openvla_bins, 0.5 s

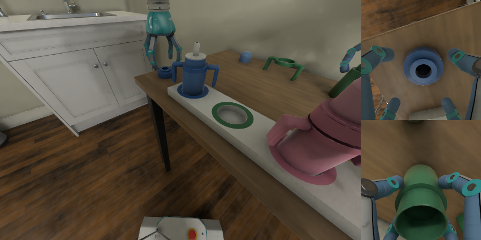R 462 -115 296, -1 71 71, -54 -60 59, 61, tips 0 -37 123, 37 0 123, 0 38 123, -38 0 123. L -57 -203 410, 0 71 71, 41 -65 64, 86, tips 0 50 123, 50 0 123, 0 -50 123, -50 0 123. Base. Camera 1001, 0 -71 -71

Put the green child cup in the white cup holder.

124 121 120 128 128 128 81 128 139 125 113 128 124 128 113 123 143 128 124 128 128 128 128 128 128 176 128 128 128 128 128 128 128 128 128 128 128 128 128 128 128
